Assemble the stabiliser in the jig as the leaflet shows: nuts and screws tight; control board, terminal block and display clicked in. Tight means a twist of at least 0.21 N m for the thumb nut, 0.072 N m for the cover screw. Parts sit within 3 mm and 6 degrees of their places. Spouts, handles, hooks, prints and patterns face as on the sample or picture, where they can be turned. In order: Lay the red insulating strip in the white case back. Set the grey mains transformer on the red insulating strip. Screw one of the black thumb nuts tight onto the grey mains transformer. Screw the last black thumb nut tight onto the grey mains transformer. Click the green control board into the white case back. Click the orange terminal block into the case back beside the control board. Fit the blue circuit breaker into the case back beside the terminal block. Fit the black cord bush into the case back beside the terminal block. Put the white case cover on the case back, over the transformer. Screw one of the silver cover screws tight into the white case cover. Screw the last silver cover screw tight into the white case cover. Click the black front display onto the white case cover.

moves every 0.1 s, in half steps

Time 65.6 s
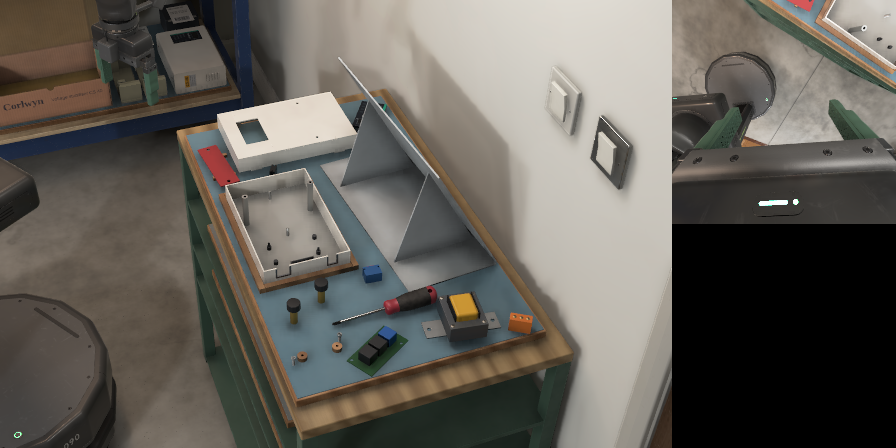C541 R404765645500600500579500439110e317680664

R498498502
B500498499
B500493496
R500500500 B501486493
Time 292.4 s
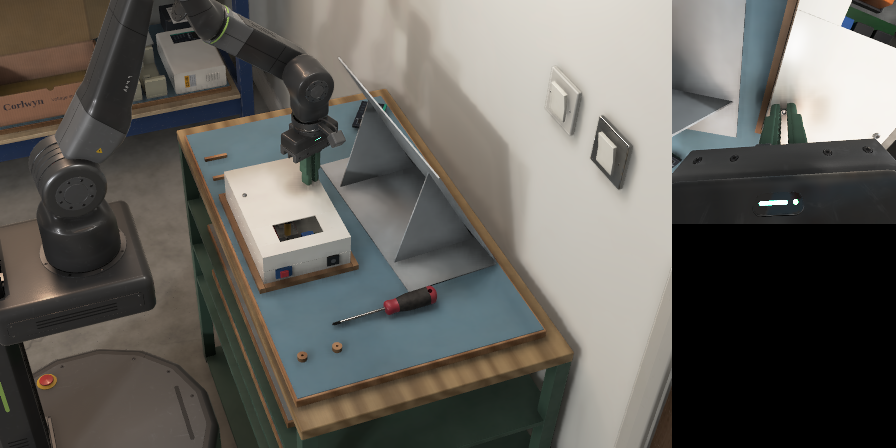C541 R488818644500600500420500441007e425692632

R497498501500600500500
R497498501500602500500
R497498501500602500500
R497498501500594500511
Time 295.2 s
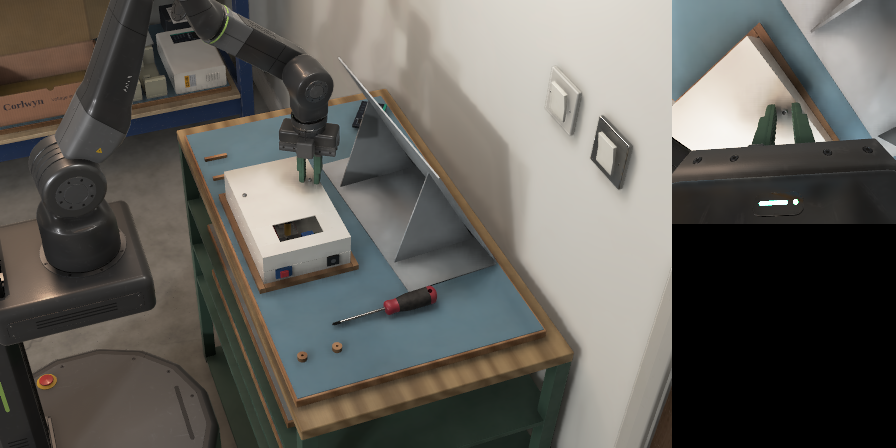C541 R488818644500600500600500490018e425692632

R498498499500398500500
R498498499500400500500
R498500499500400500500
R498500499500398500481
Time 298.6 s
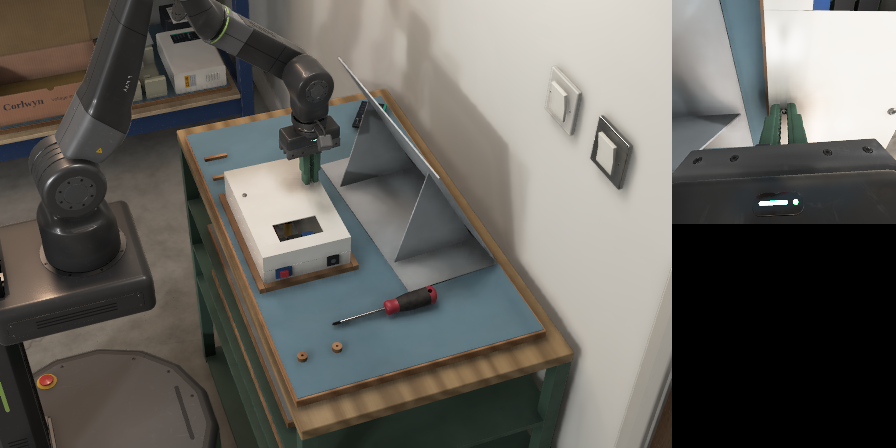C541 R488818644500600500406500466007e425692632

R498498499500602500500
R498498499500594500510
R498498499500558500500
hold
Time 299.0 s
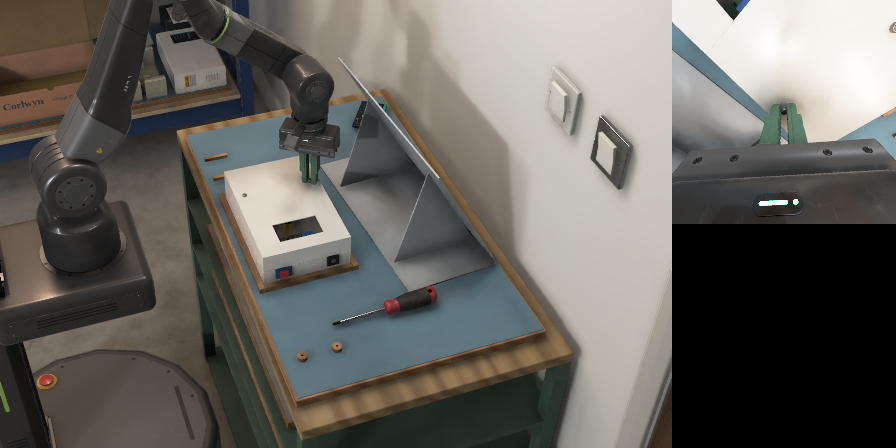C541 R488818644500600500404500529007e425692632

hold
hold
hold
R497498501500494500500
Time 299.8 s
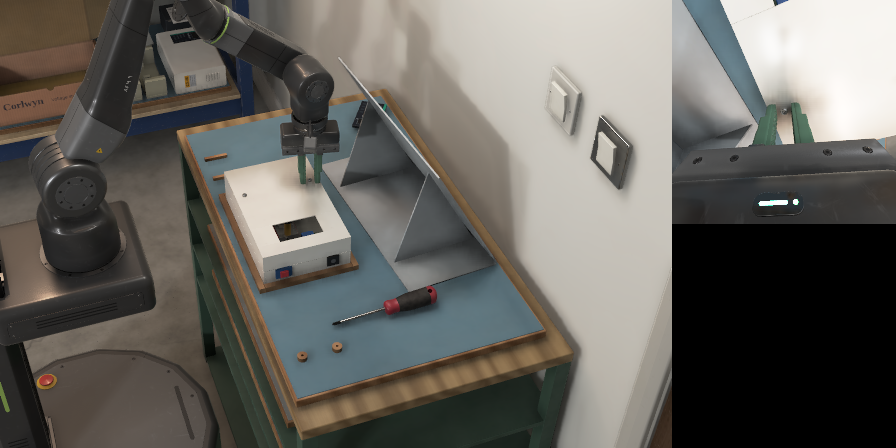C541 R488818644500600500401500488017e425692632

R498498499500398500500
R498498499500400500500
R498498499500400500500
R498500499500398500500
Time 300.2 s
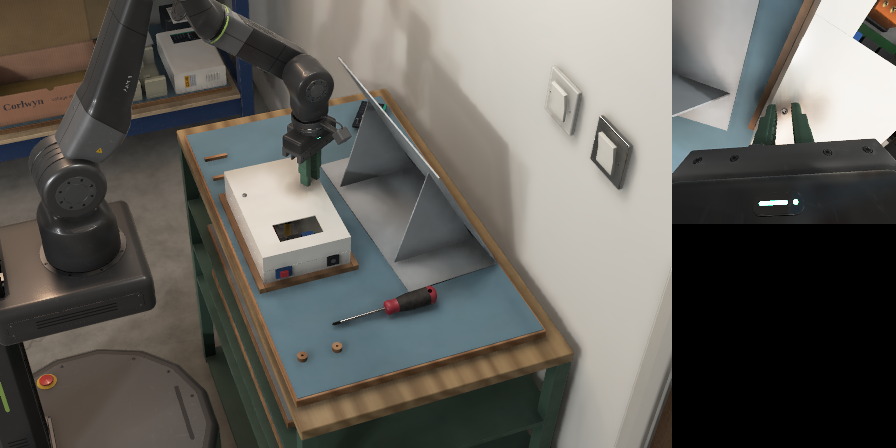C541 R488817644500600500445500416017e425692632

R498500499500398500500
R498498499500398500500
R498498499500398500500
R497498501500400500500
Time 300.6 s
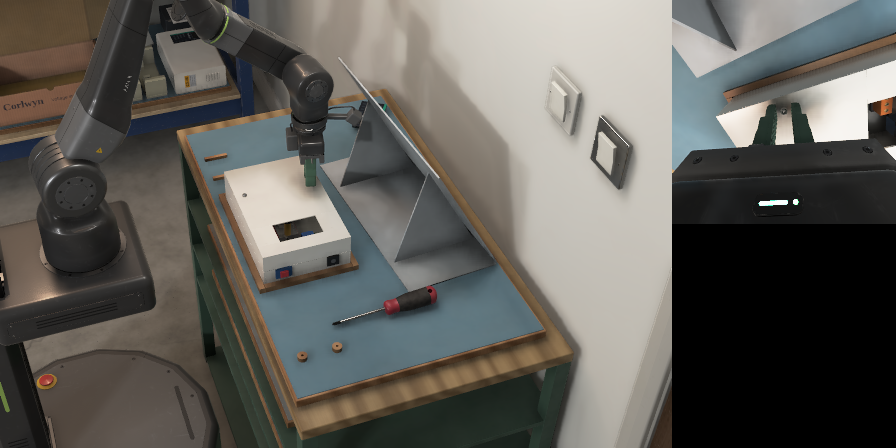C541 R488818644500600500521500402017e425692632

R497498501500400500500
R498498499500398500500
R498500499500398500500
R498500499500400500500
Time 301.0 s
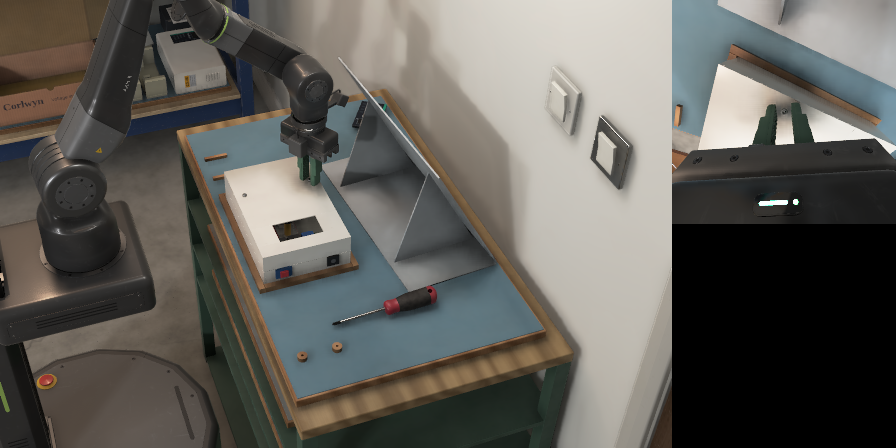C541 R488818644500600500583500445017e425692632

R498498499500400500500
R498498499500398500500
R498498499500398500500
R498498499500400500500
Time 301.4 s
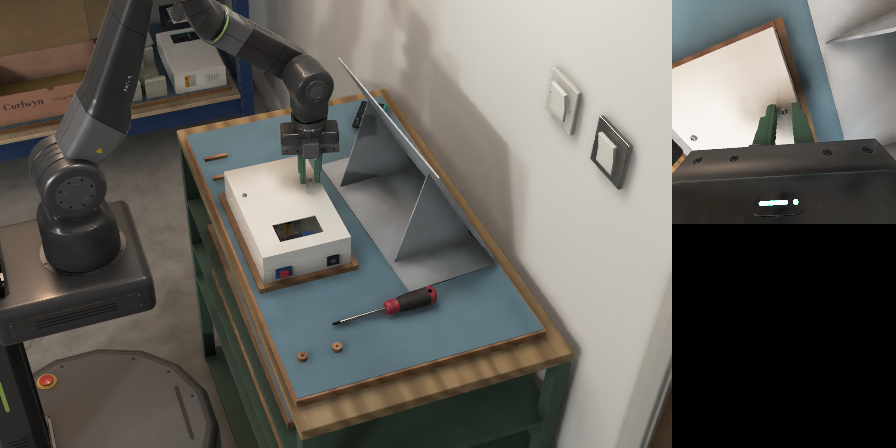C541 R488818644500600500598500519017e425692632

R498498499500400500500
R497500501500398500482
R497500501500398500500
R498498499500406500500
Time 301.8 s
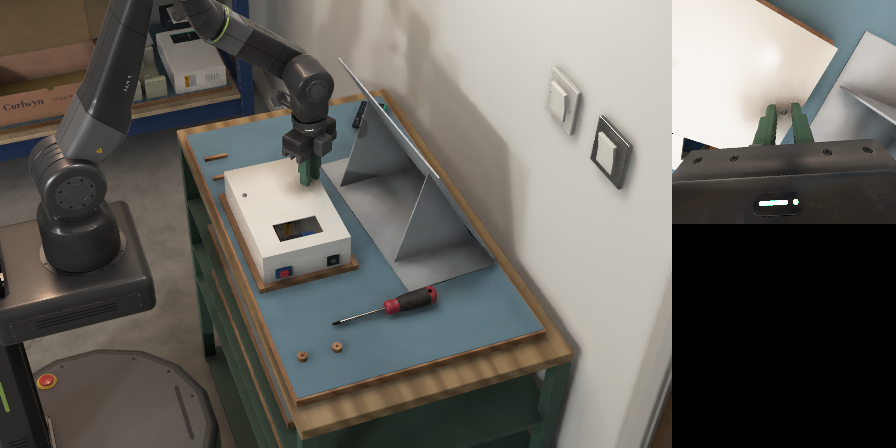C541 R488818644500600500556500583013e425692632

R498498499500442500500
hold
hold
hold
hold
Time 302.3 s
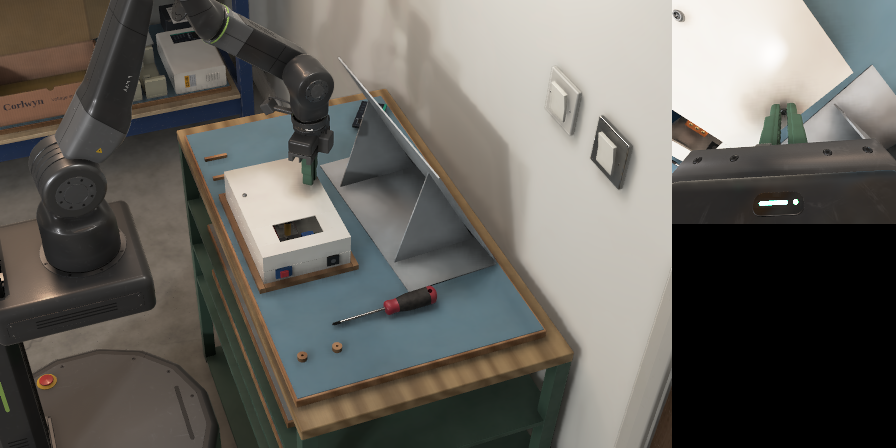C541 R487818644500600500533500594007e425692632

hold
R498498499500542500500
R498498499501586498500
R498498499501600498500
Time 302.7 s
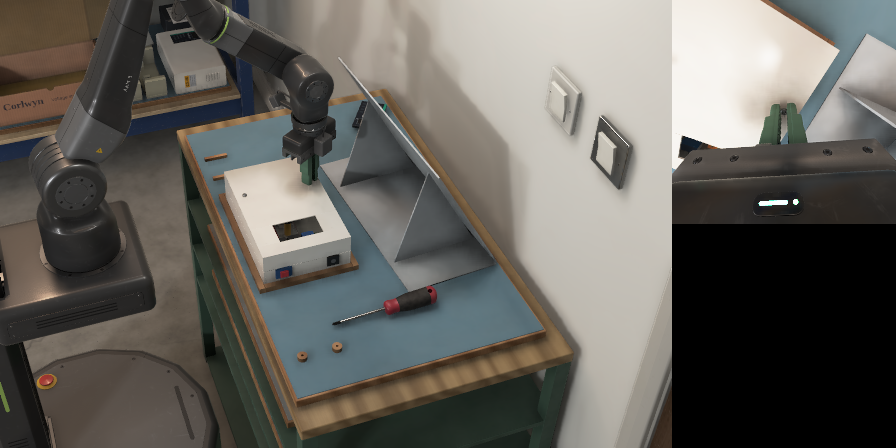C541 R488818644500600500569500572007e425692632

R498498499500600500500
R498498499500602500500
R498498499500602500500
R498498499500600500500
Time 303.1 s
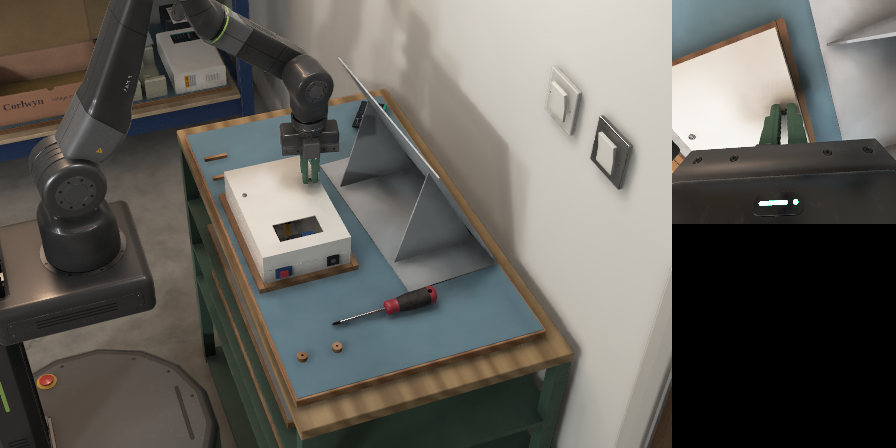C541 R488818644500600500600500503007e425692632

R498498499500600500500
R498498499500602500500
R498498499500602500500
R497498498500602500500
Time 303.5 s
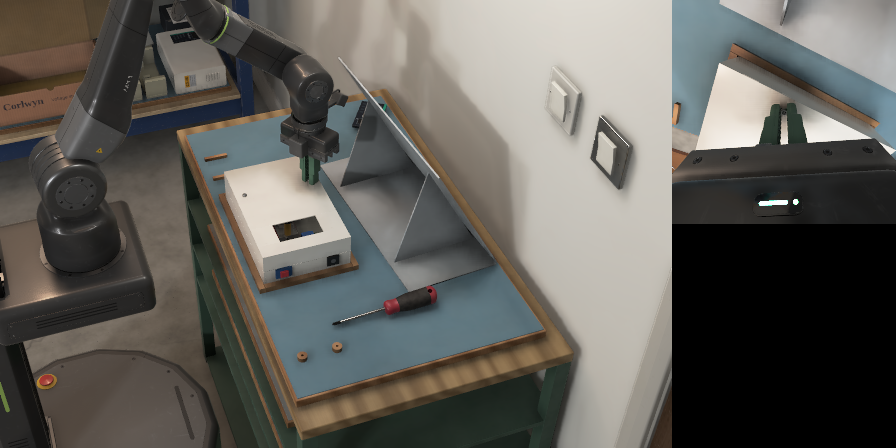C541 R488818644500600500573500432007e425692632

R497498498500600500500
R497498498500600500500
R497498498500602500500
R497498498500602500500
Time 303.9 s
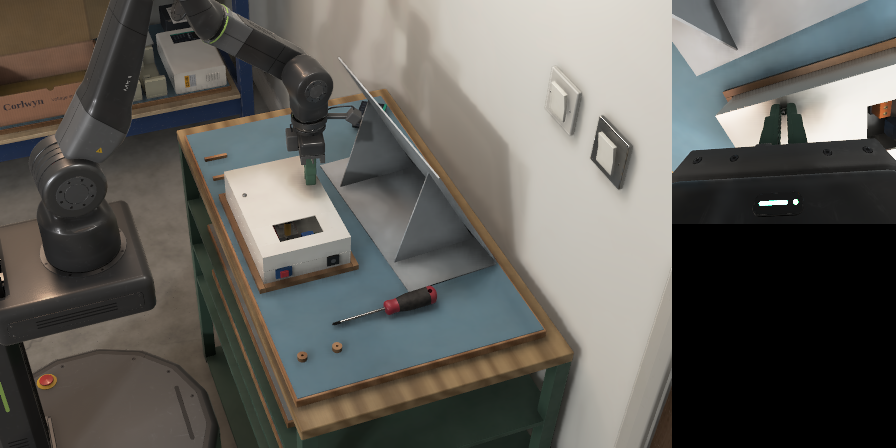C541 R488818644501600500504500400007e425692632

R496498499502600501500
R496498499502600501500
R497498501500602500500
R497498501500602500500
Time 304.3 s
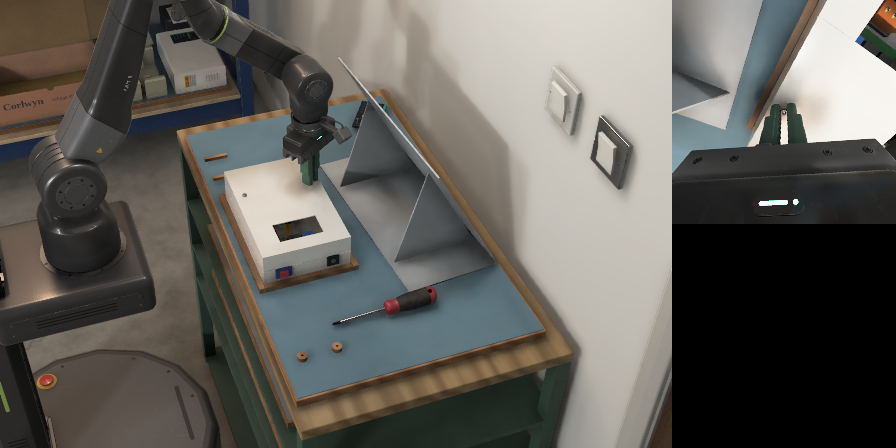C541 R488818644501600499433500426007e425692632

R497498501502602501500
R497498501502600501500
R497498501500600500500
R497498501500602500500
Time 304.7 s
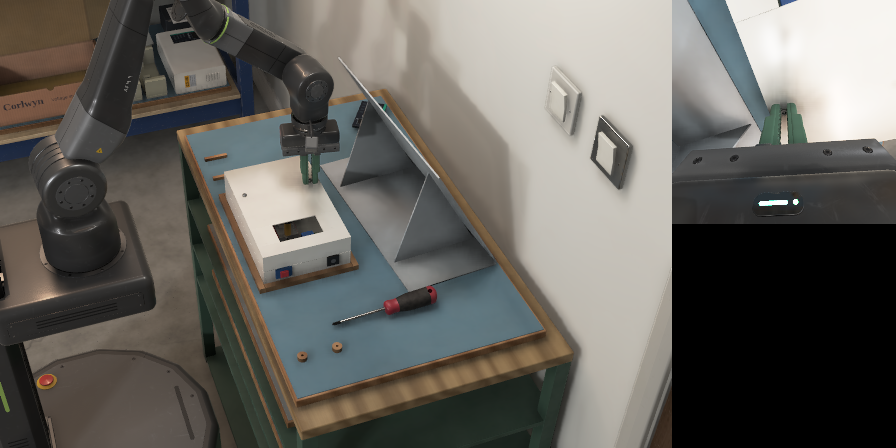C541 R488818644500600499400500495007e425692632

R497498501500594500511
R497498501500558500500
hold
hold
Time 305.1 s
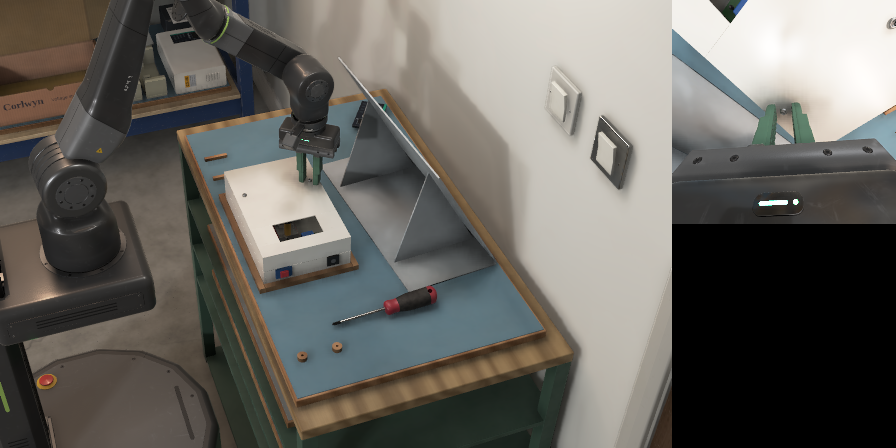C541 R488818644500600499405500530018e425692632

R500498500500492500500
R500498500500458500500
R498498499502420501500
R497498498502402501500
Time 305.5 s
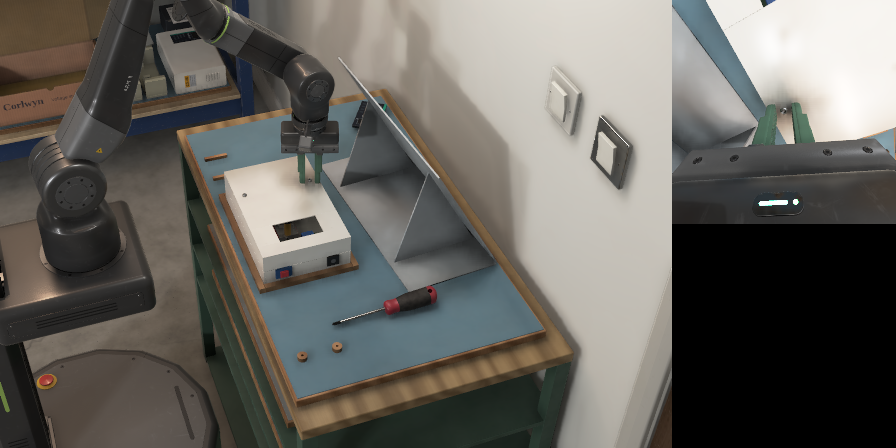C541 R488818644499600500401499488018e425692632

R498500499501398498500
R498500499501398498500
R498498499500398500500
R498498499500400500500
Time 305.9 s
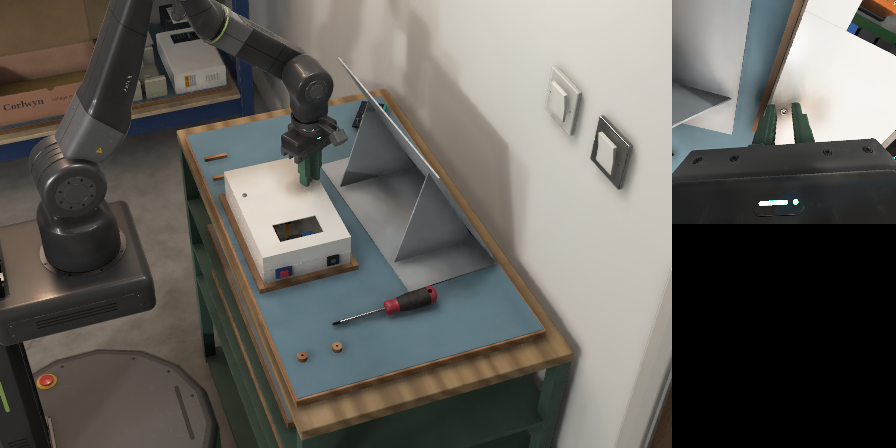C541 R488818644500600500431500428018e425692632

R498498499500400500500
R498498499500398500500
R498498499500398500500
R497498501500400500500
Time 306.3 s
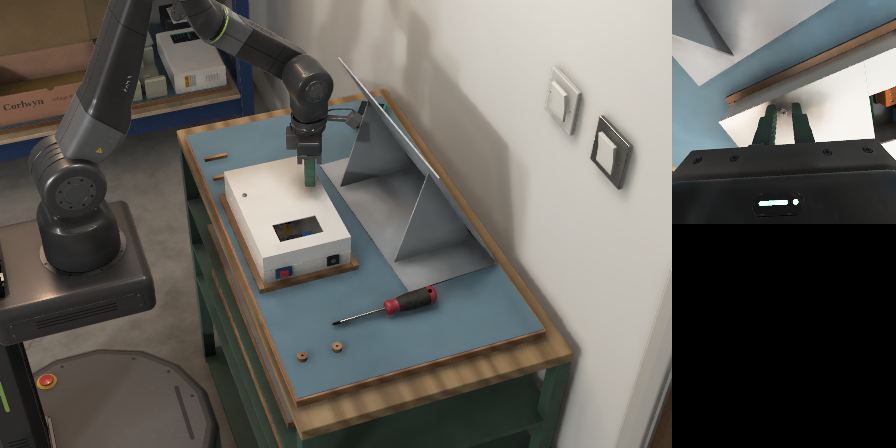C541 R488818644500600500511500401018e425692632

R497498501500400500500
R498500499500398500500
R498500499500398500500
R498498499500398500500
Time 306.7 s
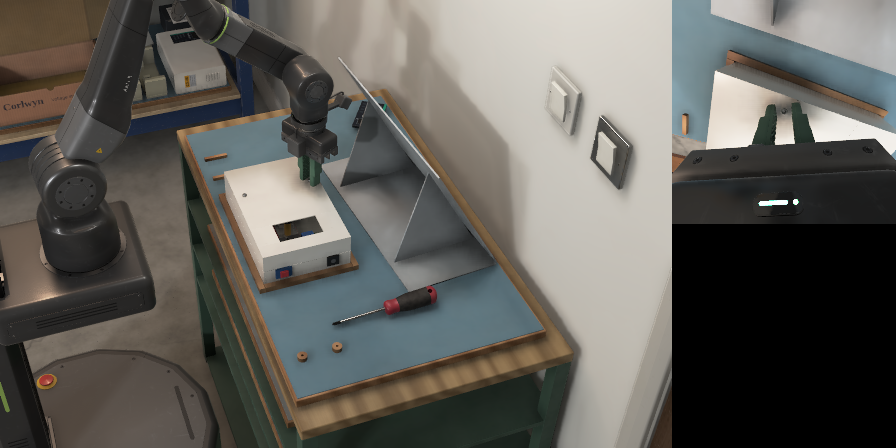C541 R488818644500600500578500437018e425692632

R498498499500398500500
R498498499500400500500
R498500499500400500500
R498500499500398500500
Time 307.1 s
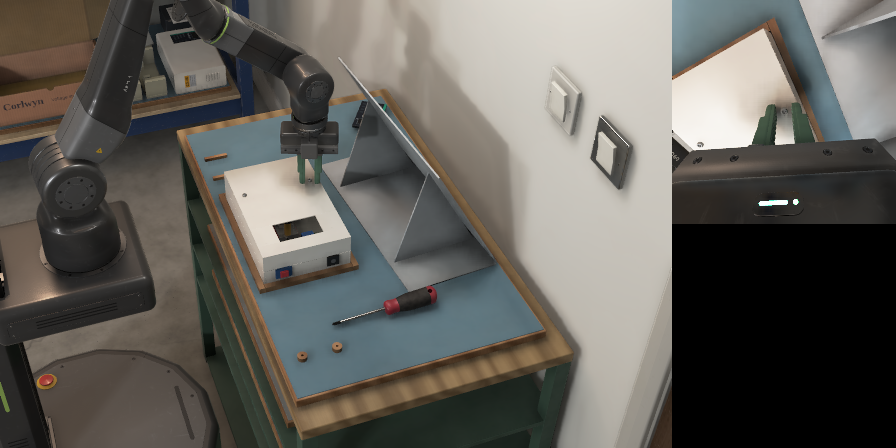C541 R488818644500600500600500510018e425692632

R498498499500398500500
R497498501501400498500
R497498501501400498482
R498498499500398500500
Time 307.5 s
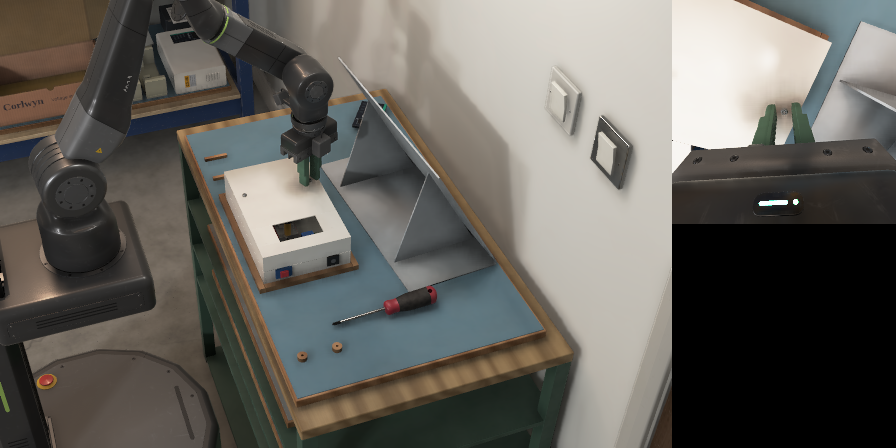C541 R487818644500600500564500577018e425692632

R498498499500406500500
R498500499500442500500
hold
hold
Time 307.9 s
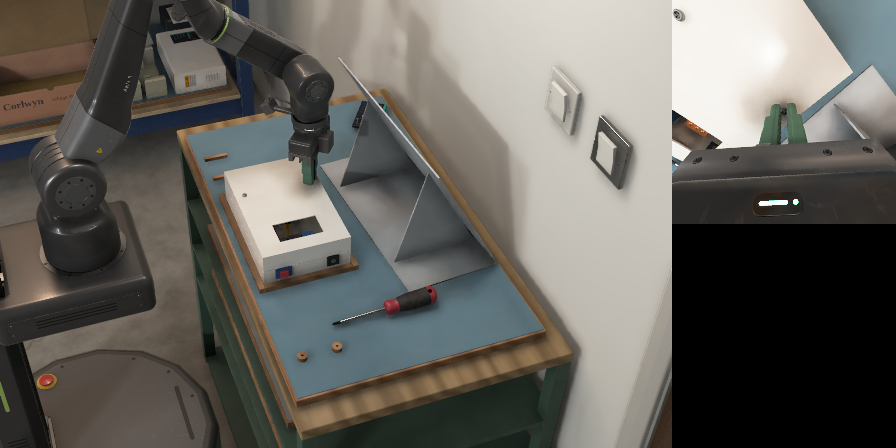C541 R488818644500600500533500594007e425692632

R498498499500500500500
hold
hold
R498500499500544500500
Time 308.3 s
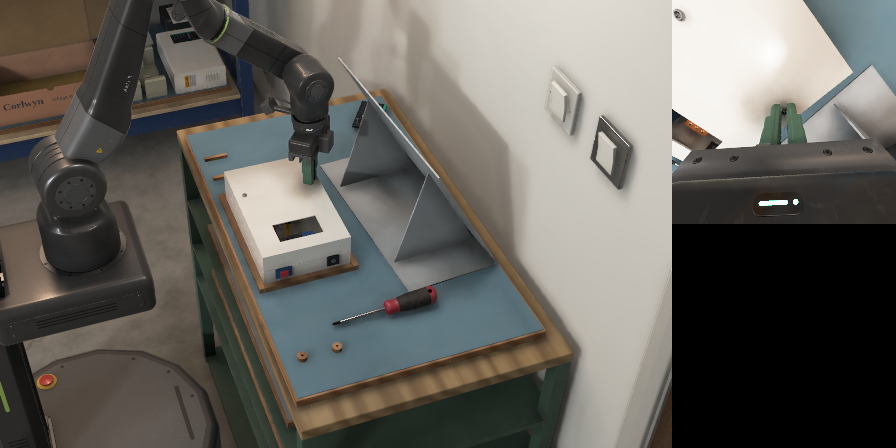C541 R488817644500600500538500593007e425692632

R498500499500588500500
R498500499500600500500
R498500499500600500500
R498500499500600500500
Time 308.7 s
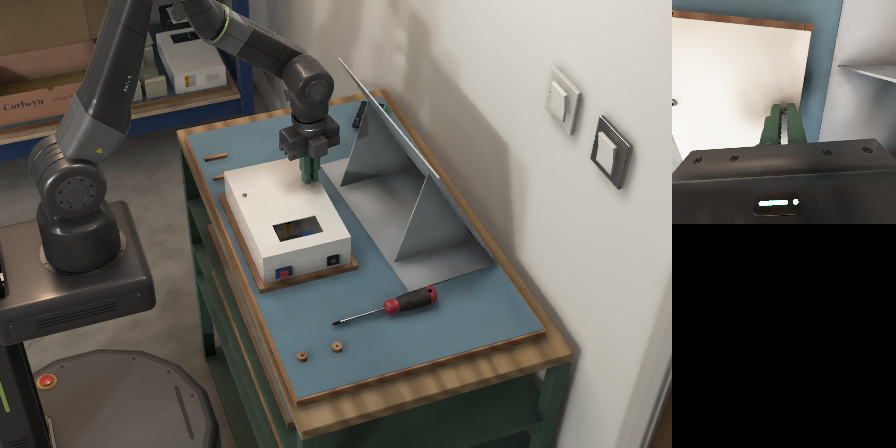C541 R488817644500600500591500541007e425692632

R498500499500602500500
R498500499500602500500
R498500499500600500500
R498500499500600500500
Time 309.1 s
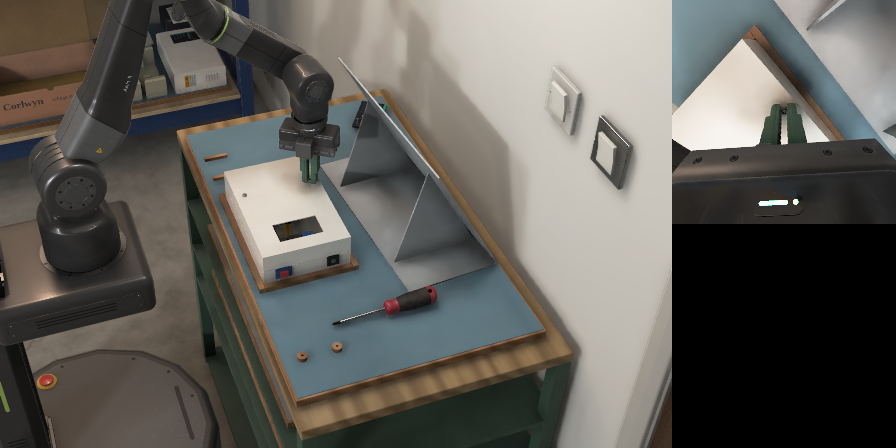C541 R488817644500600501597500474007e425692632

R498500499500602500500
R498500499500602500500
R498500499500600500500
R498500499500600500500
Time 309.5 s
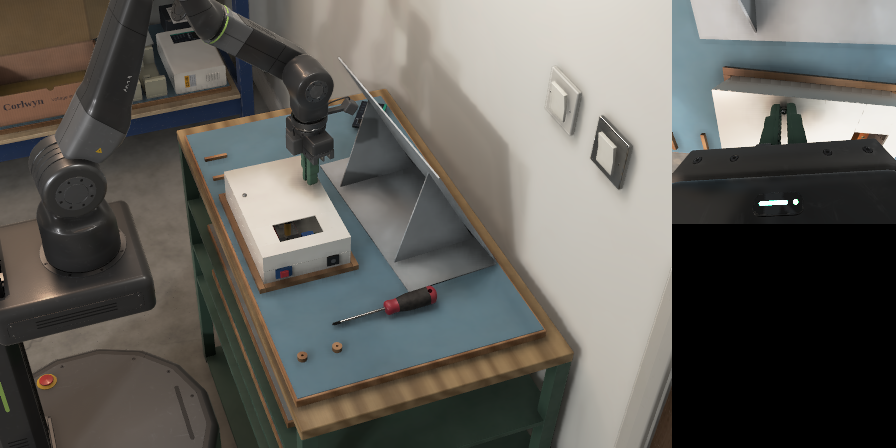C541 R488818644500600500542500409007e425692632

R498500499500602500500
R498500499500602500500
R497500501500602500500
R497500501500602500500
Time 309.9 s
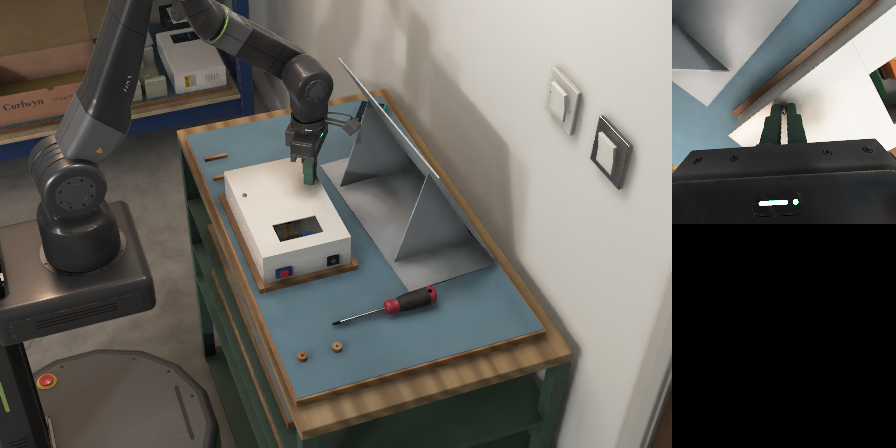C541 R488818644501600500466500406007e425692632

R497500501500600500500
R497500501500600500500
R497500501500602500500
R497500501500602500500
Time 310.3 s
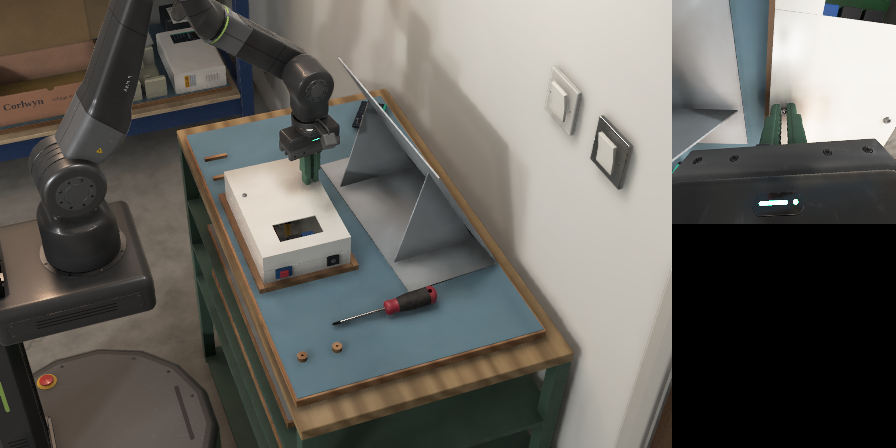C541 R488818644500600499410500457007e425692632

R497500501500600500500
R497500501500600500500
R497500501500594500511
R497500501500558500500
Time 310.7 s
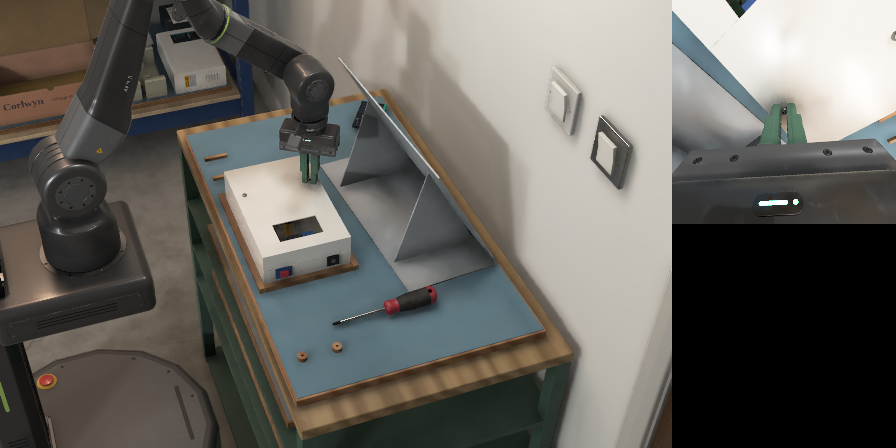C541 R488818644500600499403500526007e425692632

R497500501500520500500
hold
hold
hold
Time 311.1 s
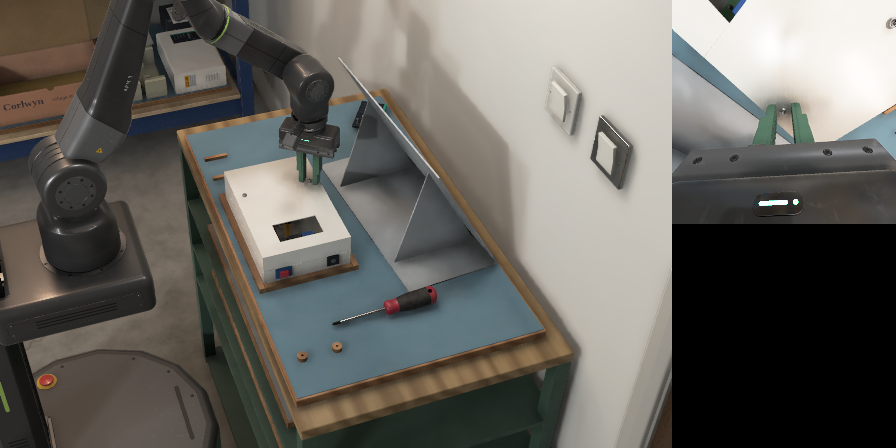C541 R487818644499600499405500530018e425692632

R500498500501492498500
R500498500501454498500
R498498499500412500500
R498498499500394500500
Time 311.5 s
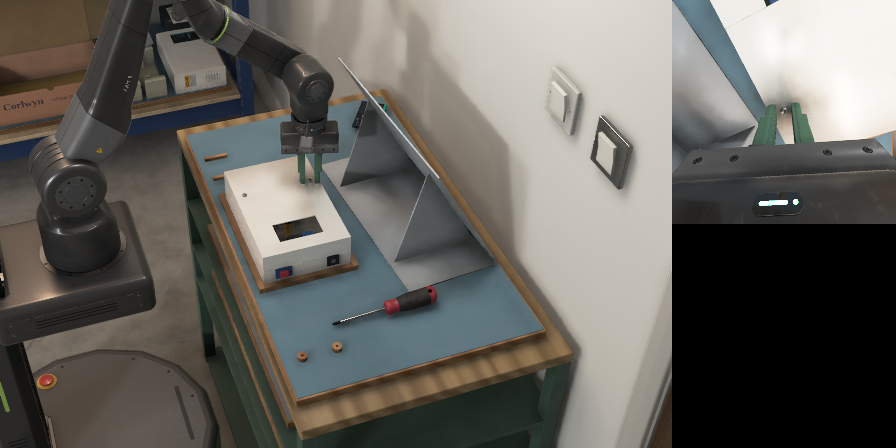C541 R488818644500600500401500485018e425692632

R498498499500392500500
R498498499500392500500
R498500499500392500500
R498500499500392500500
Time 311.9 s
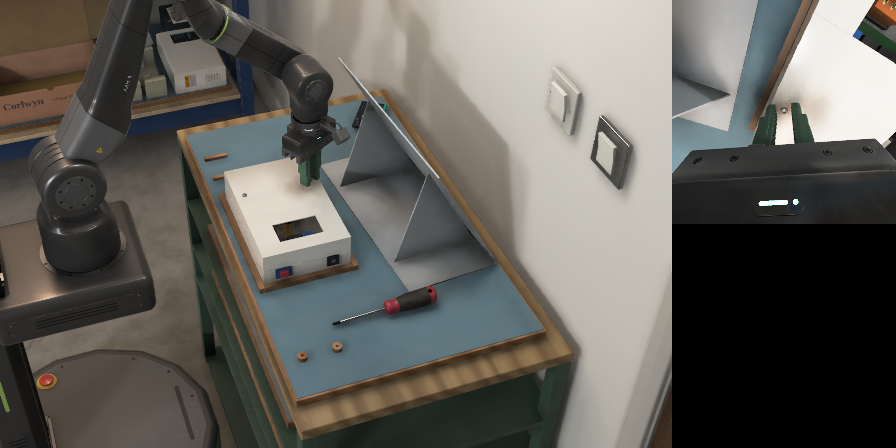C541 R488818644500600500445500417018e425692632

R498498499500392500500
R498498499500392500500
R498498499500392500500
R498500499500392500500
